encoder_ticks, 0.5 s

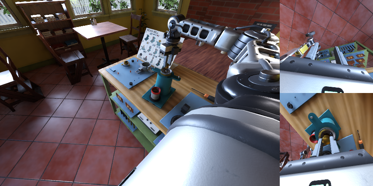R joints 68 82 -65 82 -93 93 -166, 392 -540 1014, 0 0 -100, -26 -97 0, 24. L joints 70 62 -69 124 -96 98 -60, 358 240 1004, 0 0 -100, 87 -50 0, 52. Torso joints 468. Base. Head -42 47. Camera 97 -53 1341, 51 -46 -73, -67 -74 0
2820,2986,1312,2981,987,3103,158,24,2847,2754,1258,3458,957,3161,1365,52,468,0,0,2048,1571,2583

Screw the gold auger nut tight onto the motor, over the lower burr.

2814,2974,1308,2968,983,3094,156,14,2847,2753,1258,3457,957,3161,1364,52,468,-9,0,2048,1571,2583
